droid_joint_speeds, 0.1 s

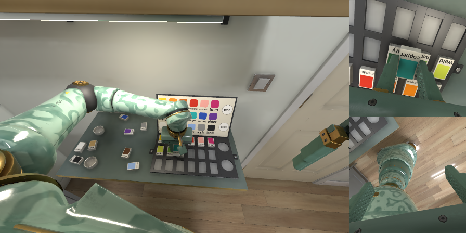R joints 108 49 -72 132 -111 131 -140, 294 -186 346, 0 0 -100, 0 -100 0, 110. L joints 74 39 -92 114 -140 101 67, 379 144 69, -1 0 -100, -36 93 1, 29. Torso joints 427. Base. Head 24 46. Camera 113 33 565, 63 28 -72, 41 -91 0

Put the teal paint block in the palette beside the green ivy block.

[0.00, -0.01, 0.00, 0.00, 0.00, 0.00, 0.01, 0.00, 0.03, -0.51, 0.01, -0.61, 0.10, -0.04, -0.22, 0.99, 0.000, 0.000, 0.000, 0.00, 0.00, 0.00]
